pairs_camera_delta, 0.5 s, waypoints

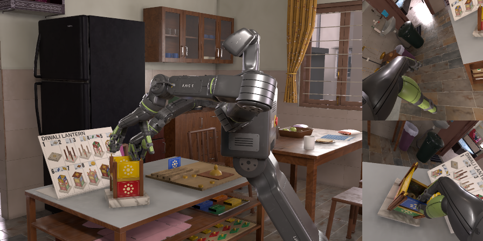R -185 171 1800, -3 100 9, -99 -2 -15, 0, tips 14 38 124, 23 51 126, 6 54 125, -10 41 60, -21 40 55. L -147 89 1284, -1 99 13, 95 5 -31, 96, tips 15 12 123, 21 -106 124, 4 -106 125, -13 -107 122, -28 -104 102. Base. Camera 574, 1 -99 -12

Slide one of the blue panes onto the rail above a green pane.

R: position x=-1 y=-1 z=+0 grip=+13 thumb thumb_x=+0 thumb_y=-8 thumb_z=+0 index index_x=+1 index_y=+12 index_z=+1 middle middle_x=+0 middle_y=+7 middle_z=+1 ring ring_x=+0 ring_y=+0 ring_z=+1 little little_x=+0 little_y=+0 little_z=+0 | L: position x=+0 y=+0 z=+0 | base forward=+0 left=+0 turn_left=+0.0
